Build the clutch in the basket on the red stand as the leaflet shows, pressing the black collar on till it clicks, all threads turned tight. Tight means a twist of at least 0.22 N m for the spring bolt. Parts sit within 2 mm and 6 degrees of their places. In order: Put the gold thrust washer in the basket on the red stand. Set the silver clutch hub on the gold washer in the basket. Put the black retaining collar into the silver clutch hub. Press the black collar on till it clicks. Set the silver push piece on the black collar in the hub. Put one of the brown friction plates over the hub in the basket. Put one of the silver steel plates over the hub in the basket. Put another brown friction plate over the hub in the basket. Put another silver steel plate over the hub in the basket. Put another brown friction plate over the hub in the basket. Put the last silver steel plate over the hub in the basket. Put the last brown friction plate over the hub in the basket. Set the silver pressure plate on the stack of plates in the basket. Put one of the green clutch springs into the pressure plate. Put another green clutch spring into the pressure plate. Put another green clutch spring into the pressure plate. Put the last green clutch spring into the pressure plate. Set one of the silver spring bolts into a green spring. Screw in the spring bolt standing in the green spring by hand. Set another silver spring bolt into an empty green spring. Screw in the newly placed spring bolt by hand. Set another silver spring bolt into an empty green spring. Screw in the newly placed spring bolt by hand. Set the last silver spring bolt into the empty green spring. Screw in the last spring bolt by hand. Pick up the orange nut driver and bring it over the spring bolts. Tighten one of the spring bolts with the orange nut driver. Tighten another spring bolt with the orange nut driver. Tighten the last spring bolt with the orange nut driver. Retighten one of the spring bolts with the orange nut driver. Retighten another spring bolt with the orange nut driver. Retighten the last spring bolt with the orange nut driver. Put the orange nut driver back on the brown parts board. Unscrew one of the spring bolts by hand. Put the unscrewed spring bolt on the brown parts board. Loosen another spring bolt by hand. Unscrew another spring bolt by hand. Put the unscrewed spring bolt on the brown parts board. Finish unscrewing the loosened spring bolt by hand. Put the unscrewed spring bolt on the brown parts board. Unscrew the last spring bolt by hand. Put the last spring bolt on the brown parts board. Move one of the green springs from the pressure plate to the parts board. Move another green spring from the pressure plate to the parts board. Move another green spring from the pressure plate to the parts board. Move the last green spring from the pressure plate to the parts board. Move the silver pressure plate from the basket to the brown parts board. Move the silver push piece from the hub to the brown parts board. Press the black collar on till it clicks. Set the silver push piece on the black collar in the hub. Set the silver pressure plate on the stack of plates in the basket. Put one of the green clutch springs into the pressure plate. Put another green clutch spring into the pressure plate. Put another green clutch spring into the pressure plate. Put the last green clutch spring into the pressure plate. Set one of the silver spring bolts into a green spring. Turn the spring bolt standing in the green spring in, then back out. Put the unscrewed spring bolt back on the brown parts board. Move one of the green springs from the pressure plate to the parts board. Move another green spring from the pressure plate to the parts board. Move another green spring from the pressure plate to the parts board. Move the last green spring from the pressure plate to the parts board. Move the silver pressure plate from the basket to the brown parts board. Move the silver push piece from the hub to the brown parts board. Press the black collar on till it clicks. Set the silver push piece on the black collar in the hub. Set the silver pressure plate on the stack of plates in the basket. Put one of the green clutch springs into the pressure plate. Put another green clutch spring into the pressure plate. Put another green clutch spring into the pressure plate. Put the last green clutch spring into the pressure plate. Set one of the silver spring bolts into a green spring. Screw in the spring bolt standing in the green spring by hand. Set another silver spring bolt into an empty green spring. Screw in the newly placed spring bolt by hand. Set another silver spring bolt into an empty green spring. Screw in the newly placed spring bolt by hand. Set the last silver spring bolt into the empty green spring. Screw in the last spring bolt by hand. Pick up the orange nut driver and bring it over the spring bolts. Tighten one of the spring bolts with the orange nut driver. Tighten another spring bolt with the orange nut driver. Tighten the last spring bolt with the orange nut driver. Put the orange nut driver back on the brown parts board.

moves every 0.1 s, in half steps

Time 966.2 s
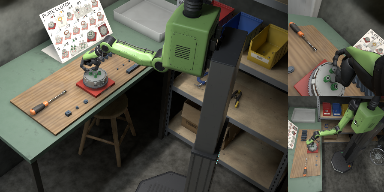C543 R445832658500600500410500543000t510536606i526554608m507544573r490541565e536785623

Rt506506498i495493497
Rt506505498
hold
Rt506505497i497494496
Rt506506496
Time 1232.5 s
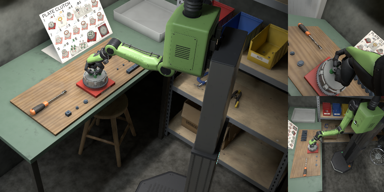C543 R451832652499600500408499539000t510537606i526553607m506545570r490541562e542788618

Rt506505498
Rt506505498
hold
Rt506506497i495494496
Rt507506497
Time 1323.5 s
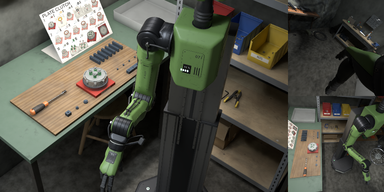C543 R485814473500600500459500409096t516488623i524603625m506606625r490540565e512791563

B500500534
B500500528
B500500521
B500500514
R500500502 B500500507
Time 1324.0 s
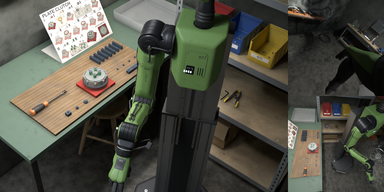C543 R493814467500600500466500406096t516488623i524603625m506606625r490540565e512791558

B494500502
B481500500
R500498502 B466500500
B457500500
B457500500
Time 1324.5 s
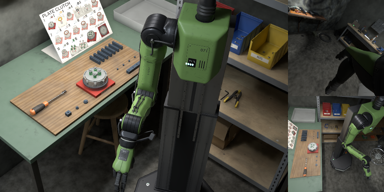C543 R496814481500600500466500406096t516488623i524603625m506606625r490540565e515791569

B468500500
hold
B498500493
B501500481
B501500467
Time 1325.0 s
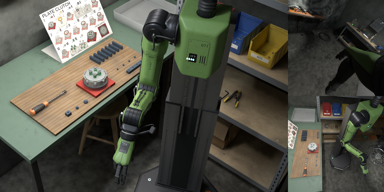C543 R494815487500600501463501407096t516488623i524603625m506606625r490540565e517791578

R501496510 B500500454
B500500443
B500500434
B500500428
R498502496 B500500422
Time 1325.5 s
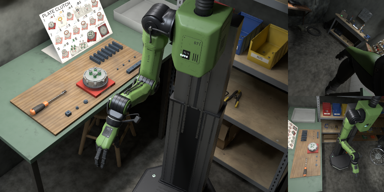C543 R476815507500600500444500417096t516488623i524603625m506606625r490540565e517791589

B500500420
B500500419
B500500421
R500500500500500500500 B500500424
B500500430
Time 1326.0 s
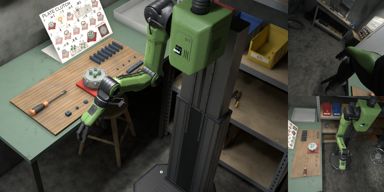C543 R459814536500600500423500437096t516488623i524603625m506606625r490540565e521791603

B500500439
R500500500 B500500450
B500500461
R500500498 B500500473
B500500486
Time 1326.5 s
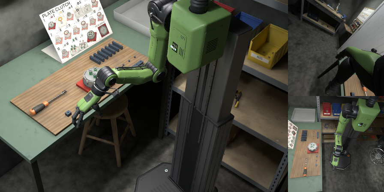C543 R453814553500600500414500449096t516488623i524603625m506606625r490540565e526791611

R500500496
hold
hold
hold
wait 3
R490502505500504500500t499512501i500493500m500492500
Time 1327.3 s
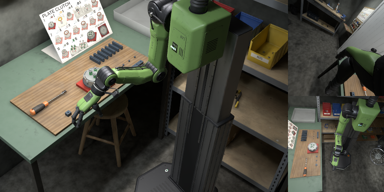C543 R453815553500600500414500449096t516488623i524603625m506606625r490540565e526791611

R477502511498510500500t499516501i500489500m500488500
R457506522498520500500t500514501i500489500m500489500
R440508533496528500500t500512500i500490500m500488500
R426508544496534500500t500513500i500488500m500488500
R421508549496536502500t500512500i500489500m500488500
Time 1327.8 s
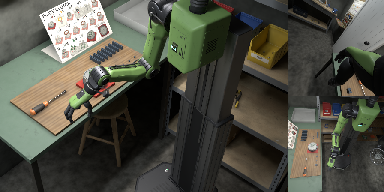C543 R442816559500600498406499466063t515509625i524586626m506588626r490540565e516790616

R417508551496536502500t500504500i500490500m500488500
R419510553496538502500t500502500i500495500m500495500
R419508555496538500500t500498500i500499500m500499500
R421508557494538502500t500505499i500498499m500499499
R421506557494536502500t500502500i500499500m500498500
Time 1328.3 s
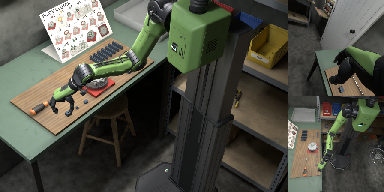C543 R421819572498600494400498499048t515515624i524577625m506579625r490540565e502785623

R423506558494536502500t500503500i500498500m500498500
R425504558494538502500t500506500i500496500m500496500r500500498
R425504558494538502500t500499500i500501500m500499500r500500501
R427502560494536502500t500498500i500501500r500500501
R429502562494536502500t500497500i500502500
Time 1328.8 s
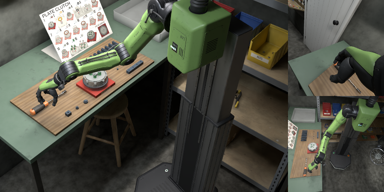C543 R401821586494599489405498531043t515518624i524576625m506576625r490540566e490779626

R431500564494536502500
R433500564492536502500
R439498561492536502500
R447498555492532502500
R462496542496522502500
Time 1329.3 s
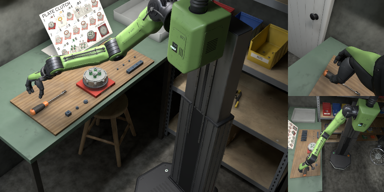C543 R385821601489598485420500559044t515517624i524576625m506576625r490540566e479772624

R478498529498514502500
R491498515
R498498506500504500500
hold
R500498500500500500500
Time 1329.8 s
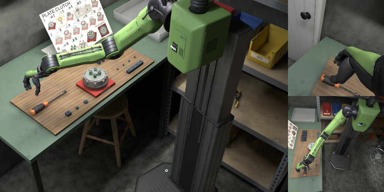C543 R382821604487598485424500565044t515517624i524576625m506576625r490540566e476770624

R500500500
R500510500e502510502
R502526500e502526502
R502542500e502540500
R500552500e500546498
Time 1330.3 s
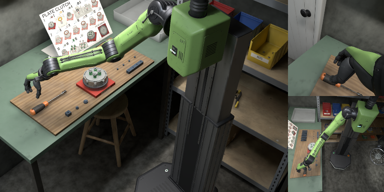C543 R382827605487598484424500565044t515517624i524576625m506576625r490540566e476775624

R498556500e500546498
R500550498e500546500
R500542498e500546502
R500530500e500544504
R500516500e500526504
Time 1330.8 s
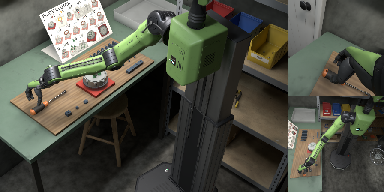C543 R381838605487598485424500565044t515517624i524576625m506576625r490540566e476787624

hold
hold
hold
hold
hold
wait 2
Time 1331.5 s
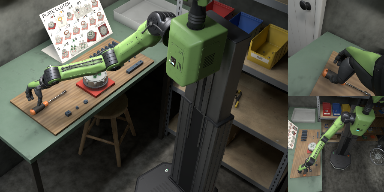C543 R381838605487598485424500565044t515517624i524576625m506576625r490540566e476788624

R502514500498500502500
R502528502494500504500
R502544504492500506500
R502548504490498509500
R504542502490498509500
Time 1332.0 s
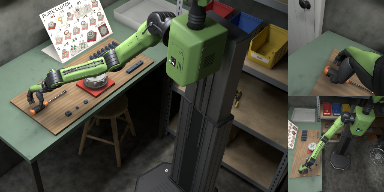C543 R382846605483596480423500564044t515517624i524576625m506576625r490540566e478789624

R502532500490500509500
R502524500490500507500
R502522502492500506500
hold
hold
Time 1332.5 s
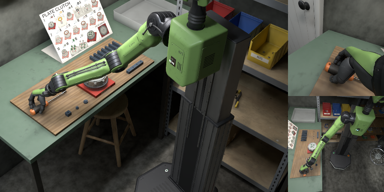C543 R382852605478594473423500564044t515517624i524576625m506576625r490540566e481791625

R500500500
Rt500505500i500495500m500495500
hold
Rt500505500i500495500m500495500
Rt500504500i500495500m500495500
Rt500504500i500495500m500495500
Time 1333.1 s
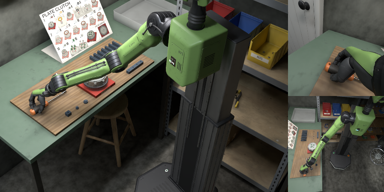C543 R382852605478594473423500564032t515523624i524570625m506570625r490540566e481791625

Rt500504500i500495500m500495500
Rt500500499i500499500m500499500
Rt500505499i499498499m500498499r500500499
Rt501508498i499497499m500497498r500500497
hold
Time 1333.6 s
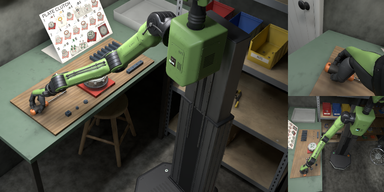C543 R382852605478594473423500564029t515524624i523568625m506567625r490540565e481791625

Rm500497499r500500497
Rr500500497
R500494500502500498500t500507499
R500484500506500496500r500500497
R500468500510500493500
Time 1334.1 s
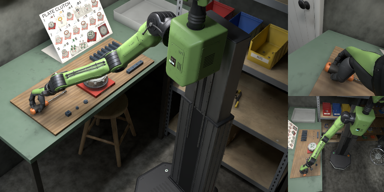C543 R382850605480595476423500564029t515524624i523568625m506568625r490540560e480790625

R502452502515500489500
R504440504519500485500r500501498
R506434508519500483500
R513432511519500483500
R515432515519500483500r500501499
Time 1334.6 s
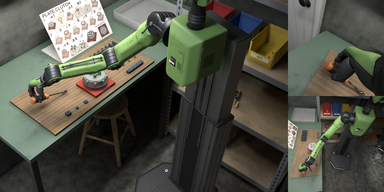C543 R384835608492599491423500564028t515524624i523568625m506568625r490541557e477787626

R519434521519500483500
R523436525519500483500
R526440529519500483500
R530444530519500485500
R532448536519500485500
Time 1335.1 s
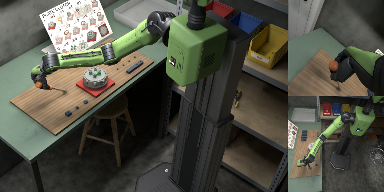C543 R391819615506599508423499564028t515524624i523568625m506568625r490542557e473783629

R536452538519500483500
R532450536517500485500
R526444529515500489500
R517436519512500495500
R508432508508494500500
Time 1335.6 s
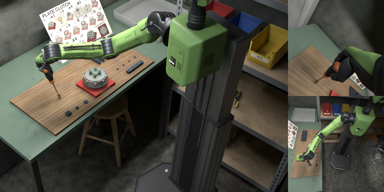C543 R398805623514597521423498564027t515525624i523568625m506567625r490542557e472779635

R500438502508488500500i500496499m500497499
R498456500510480497500
R496472498510476495500
R496484498510474493500
R494486498510474493500
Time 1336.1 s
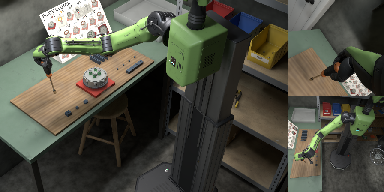C543 R397796623512594532412495548027t515525624i524567625m506566625r490542557e470776637

R494488498512474495500
R496486496512474495500
R496486498512476495500
R496486498512476495500
R496488498514476495500
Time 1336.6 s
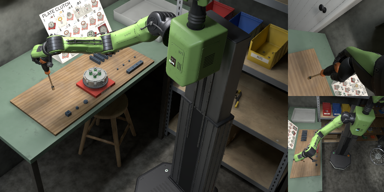C543 R395793623508590544404495526027t515525624i524567625m506566625r490542557e470776638

R496488496514476493500
R496488496514476495500t502507499
R496488496514476495500
R496490500514478495500
R496492500514480495500
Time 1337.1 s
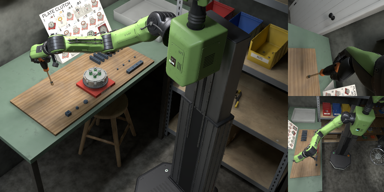C543 R394790624502583556400498505027t516525624i524568625m506566625r490542557e471775639

R498496500510486495500
R500498500506492498500
R500498500t499507498
R500498500502498500500
hold
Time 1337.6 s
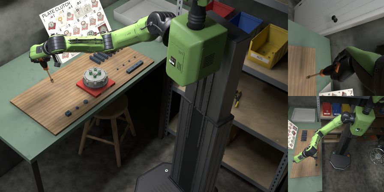C543 R394790624500581559400500499027t515525624i524568625m506566625r490542557e471775640

hold
hold
hold
hold
R507496488498498500500t500510498i499494499m500495499
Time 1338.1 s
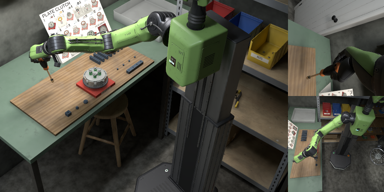C543 R394789624500581559400500499027t515525624i524568625m506566625r490542557e471775640

R514494471498492500500t501513497i499493499m500494498r500501500
R525490447496484500500t501514497r500501499
R536486426494480500500i499492498
R547480411492476502500m499494498
R553478407490472503500
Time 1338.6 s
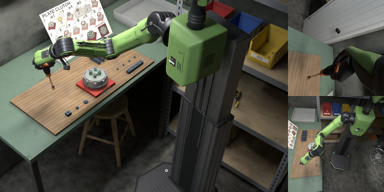C543 R402786607489584553402498483025t515526624i524567625m506566625r490543556e473780635

R555478405490470503500
R557478407488470501500
R559478407488470501500
R559478409488468501500
R561476410486468503500
